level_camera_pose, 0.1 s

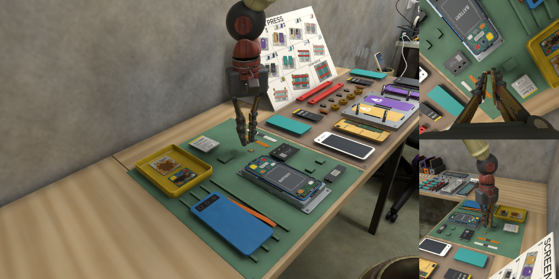R 63 383 633, -1 100 0, -99 -1 -11, 9. Camera 437, -5 52 85, 100 9 0
R516596408499600500401499489009

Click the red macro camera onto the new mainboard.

R519595402500600500402500519009
